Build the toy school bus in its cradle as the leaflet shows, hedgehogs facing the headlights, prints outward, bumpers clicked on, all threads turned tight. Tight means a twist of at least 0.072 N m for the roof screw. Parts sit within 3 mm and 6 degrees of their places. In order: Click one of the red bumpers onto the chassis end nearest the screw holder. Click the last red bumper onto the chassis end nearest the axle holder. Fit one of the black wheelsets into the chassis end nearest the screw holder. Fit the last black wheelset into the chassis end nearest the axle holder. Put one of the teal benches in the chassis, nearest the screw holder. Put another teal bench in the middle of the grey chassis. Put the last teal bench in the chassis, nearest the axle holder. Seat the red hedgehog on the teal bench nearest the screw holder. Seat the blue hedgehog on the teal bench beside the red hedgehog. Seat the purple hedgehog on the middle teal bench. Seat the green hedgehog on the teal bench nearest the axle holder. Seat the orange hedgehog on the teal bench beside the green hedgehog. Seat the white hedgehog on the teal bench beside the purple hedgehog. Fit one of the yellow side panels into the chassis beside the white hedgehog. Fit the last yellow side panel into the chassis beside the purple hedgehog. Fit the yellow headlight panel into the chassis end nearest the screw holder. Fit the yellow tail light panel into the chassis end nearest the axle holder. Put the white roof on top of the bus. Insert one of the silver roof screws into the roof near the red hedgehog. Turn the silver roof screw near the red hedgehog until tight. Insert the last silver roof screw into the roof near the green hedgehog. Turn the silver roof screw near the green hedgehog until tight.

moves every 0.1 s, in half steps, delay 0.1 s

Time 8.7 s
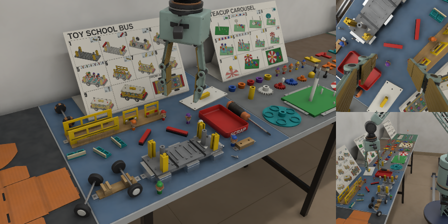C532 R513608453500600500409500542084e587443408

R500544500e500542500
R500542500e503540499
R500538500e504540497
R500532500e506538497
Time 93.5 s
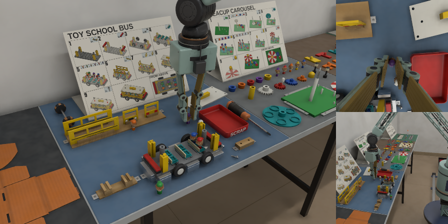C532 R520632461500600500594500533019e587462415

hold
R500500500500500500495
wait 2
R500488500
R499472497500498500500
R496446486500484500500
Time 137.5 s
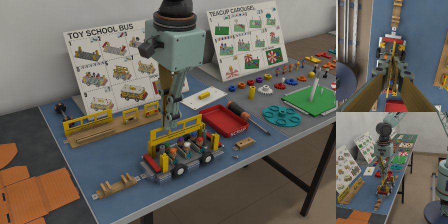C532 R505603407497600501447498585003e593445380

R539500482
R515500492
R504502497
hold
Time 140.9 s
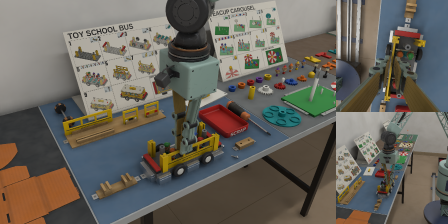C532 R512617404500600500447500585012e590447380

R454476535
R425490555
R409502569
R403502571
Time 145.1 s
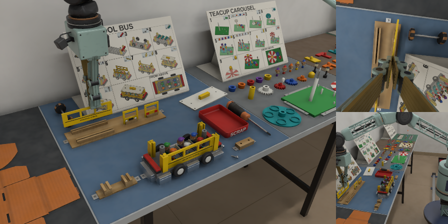C532 R445615454499600500451500587003e550499408

R547452471498570499500
R554474467496580498500
R554486467497582496500
R554494467497582496500
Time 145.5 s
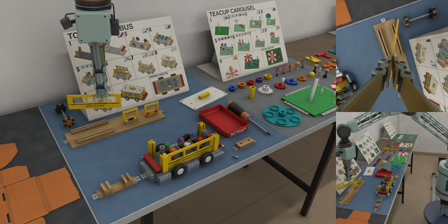C532 R454604448498600501497499600003e559484404

R554498467497580496500
R554498467499580497500
R554498467499580497500
R554498467499580497500
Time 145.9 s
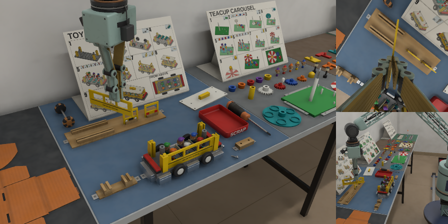C532 R466603441499600501555500584003e567473399

R554500467496580498500
R554500467496580498500
R554500467499582497500
R552498467499582497500
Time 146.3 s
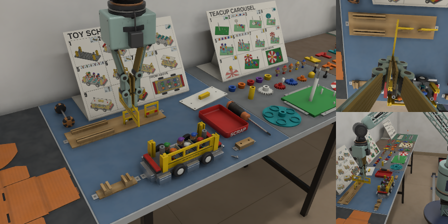C532 R477603434499600500592501538003e575463395

R551498468499580497500
R554498470497580496500
R553498469496580498500
R554500467498582499500
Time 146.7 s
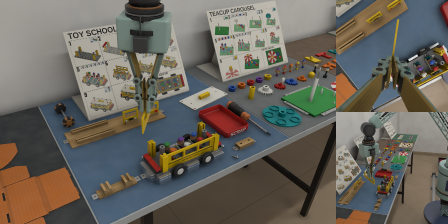C532 R488603428499600501598501479003e582456390

R553500469499578497500
R550500470499574497500
R541498474499562497500
R527500483499544497500
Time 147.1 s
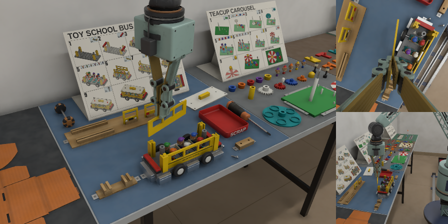C532 R499603421499600501570501429003e589449386

R516500491499526497500
hold
R501500498498502499500
hold
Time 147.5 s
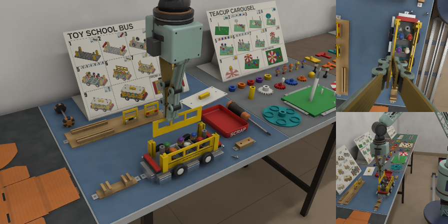C532 R504603418500600501552501415003e592447385

hold
R500508500502500501500
R500514500
R498516499504500502500
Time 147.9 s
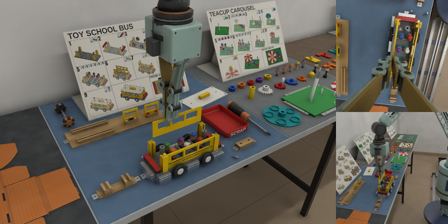C532 R504604418500600500552500415003e591448385

R500512500
R500510500
R500508500
hold
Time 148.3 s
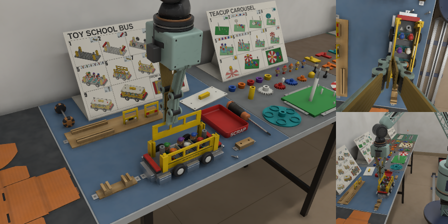C532 R503607418499600502552502415003e590448385

hold
hold
R500512500
R500524500
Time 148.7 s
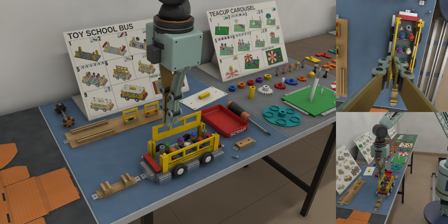C532 R503607418499600502552502415003e590448385

R500536500
R500538500
R500536500
R500530500
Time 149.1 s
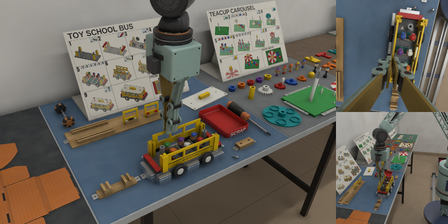C532 R503615418500600502552502415003e587451386

R500520500
R500514500
hold
R500502500
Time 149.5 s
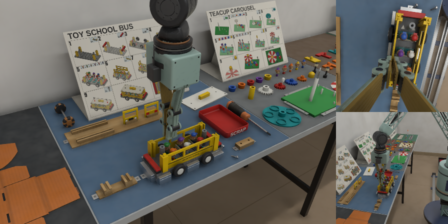C532 R503619418499600502552502415003e584453387

hold
hold
R500502500500500500510
R500502500500500500506
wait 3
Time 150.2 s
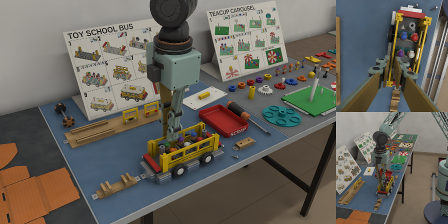C532 R503619418499600502552502415012e584453387

hold
R500496500
R500488500
R499476502
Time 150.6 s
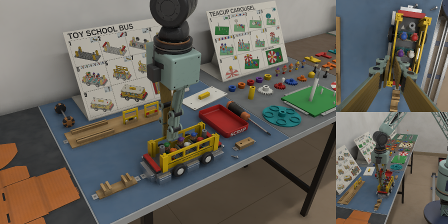C532 R503619418499600502552502415012e584453387

R497468505499500502500
R485470524494500508504
R468482551489500517500
R452494577482498525500
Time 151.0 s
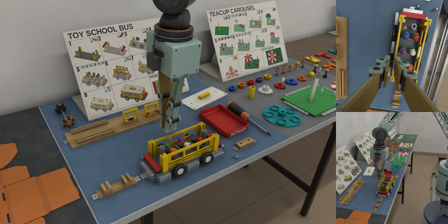C532 R501612421495600500552502415012e588451388

R444500588480498530500
R439498597478500533500
R439500597478500536500
R441500598478500536500
